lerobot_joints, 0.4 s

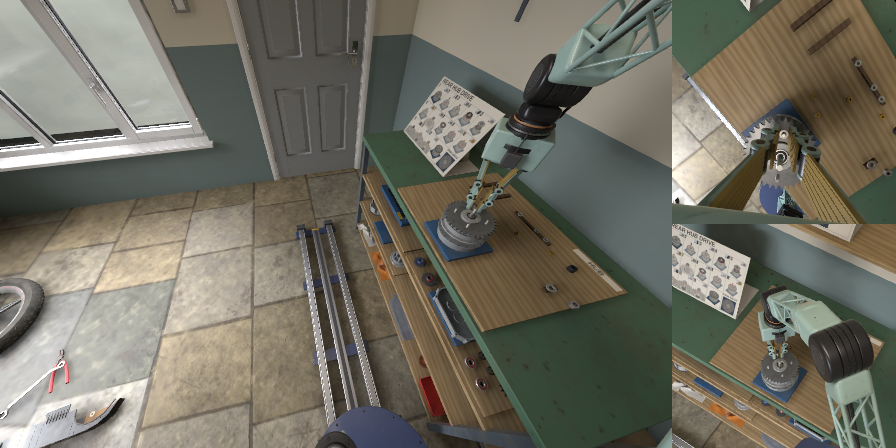R joints -33 33 99 0 48 11, 680 415 146, 0 -1 -100, 37 -93 0, 17. Torso joints 42. Camera 25 272 647, 38 52 -77, 81 -59 0
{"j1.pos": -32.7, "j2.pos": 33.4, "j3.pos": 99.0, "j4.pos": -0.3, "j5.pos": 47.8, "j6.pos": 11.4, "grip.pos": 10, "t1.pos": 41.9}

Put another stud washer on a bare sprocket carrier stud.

{"j1.pos": -32.7, "j2.pos": 33.4, "j3.pos": 99.1, "j4.pos": -0.3, "j5.pos": 47.8, "j6.pos": 11.4, "grip.pos": 16, "t1.pos": 41.9}
